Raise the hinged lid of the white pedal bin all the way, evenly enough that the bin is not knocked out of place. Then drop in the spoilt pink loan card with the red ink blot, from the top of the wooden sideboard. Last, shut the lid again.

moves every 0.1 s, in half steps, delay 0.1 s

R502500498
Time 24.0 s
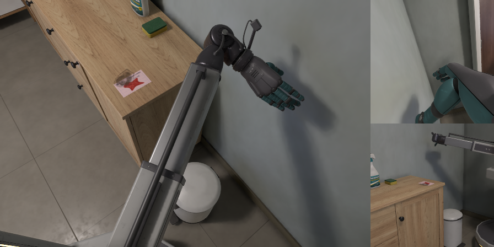C561 R571644360584554509522482404093t515490622i521603619m504605623r487605619l472601598e512631358

R508510499500496504500
R516528502503488510500
R521552506506476517500
R521574512507466525500
R514586519509458529500
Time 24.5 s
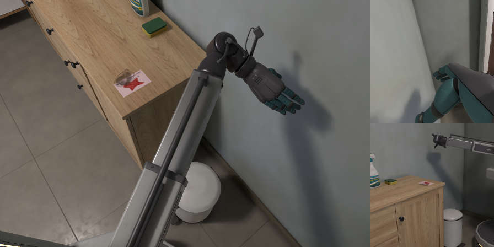C561 R574655362574563524539488409093t515490622i521603619m504605623r487605619l472602598e515635352

R503592526511454531500
R491594527513454531500
R481594530513454531500
R471590531515454529500
R461586532519454526500
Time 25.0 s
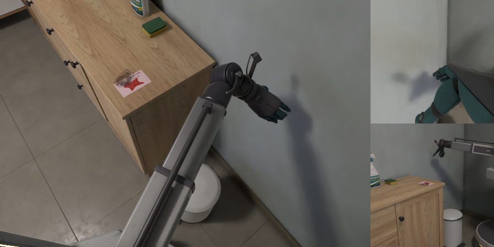C561 R569680372539573556572513432093t515490622i521603619m504605623r487605619l472602598e517646338

R449580534521454524500
R441576533522454522500
R433570531526454521500
R427562532530454519500
R421556529534458516500
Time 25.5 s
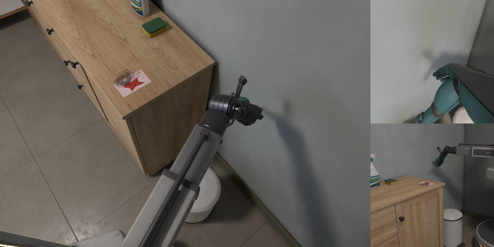C561 R551699382498561579588539472093t515490622i521603619m504605623r487605619l472602598e515662326

R416548525538462514500
R414538519543466509500
R415530515549472507500
R424518508549484505500
R438508501547492503500
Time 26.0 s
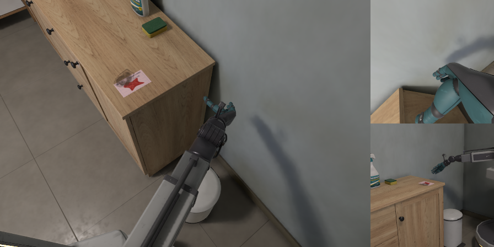C561 R530708388472529591587547511093t515490622i521603619m504605623r487605619l472602598e508678316

R459506490540504502500
R480510482530516503500
R489514473526526503500
R491512469527532505500
R498516464523536508500
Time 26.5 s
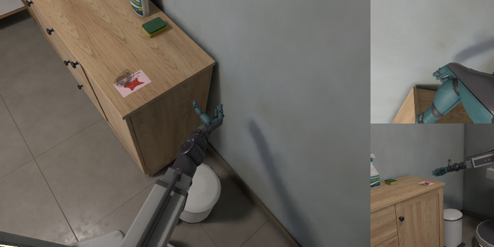C561 R522709384484499599589544515093t515490622i521603619m504605623r487605619l472602598e496693309

R507528457513540511500
R511540449504544516500
R508546443500548518500
R499548438496550523500
R491550435495550525500
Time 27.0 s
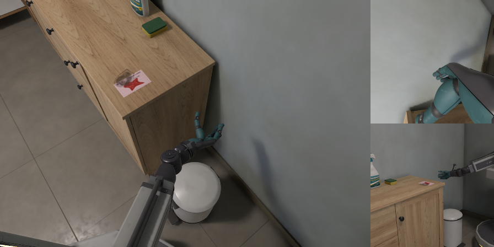C561 R524719369529492595581555480093t515490622i521603619m504605623r487605619l472602598e480702305

R481552434491548529500
R473552435489546531500
R463550436486542534500
R451548437486540534500
R439544438484540536500
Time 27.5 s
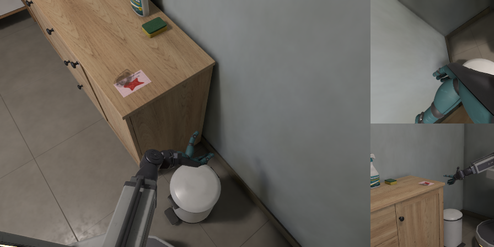C561 R516734350564515576548570446093t515490622i521603619m504605623r487605619l472602598e467701306

R429540437482538536500
R419532438480536538500
R411526439480534538500
R408516446480530536500
R410508451480526534500
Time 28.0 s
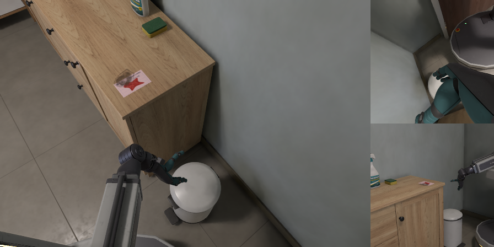C561 R494744332573549547503566425093t515490622i521603619m504605623r487605619l472602598e454695307

R425502462483520528500
R447498474488514519500
R472496487493508511500
R492498497
hold
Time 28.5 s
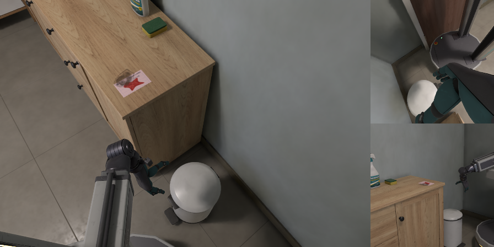C561 R481745326569564533485558420093t515490622i521603619m504605623r487605619l472602598e450692309

hold
hold
R502498500
hold
R504496500
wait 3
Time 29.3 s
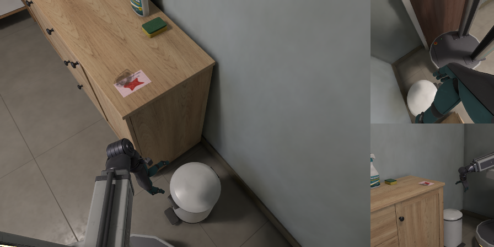C561 R481745326569564534485558420093t515490622i521603619m504605623r487605619l472602598e450691309

R502502498
R502508498e498508500
R502516500e500518502
R502524500e500526502
R502532500e500532502
R502538500e500538502
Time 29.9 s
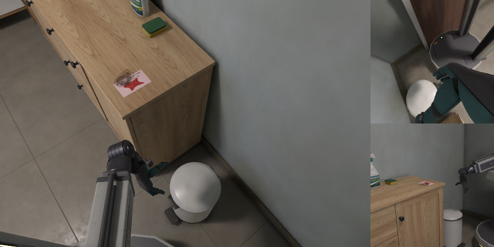C561 R481749326569564534485558420093t515490622i521603619m504605623r487605619l472602598e450697309

R502546498e500546502
R502550498e500550500
R502546500e500546502
R502544500e500544502
R502540500e498542500
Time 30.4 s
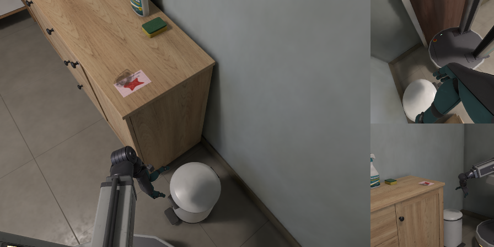C561 R481762326569564534485558420093t515490622i521603619m504605623r487605619l472602598e450709309

R502538500e500540500
R502536500e500538500
R502536498e500538500
R502540498e498542500
R500544500e498544502
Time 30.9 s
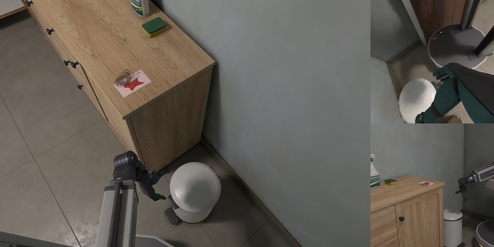C561 R481772326569564534485558420093t515490622i521603619m504605623r487605619l472602598e450720309

R500538500e498540502
R502538500e500540502
R502542500e500544500
R502540500e498542500
R502536498e500538500
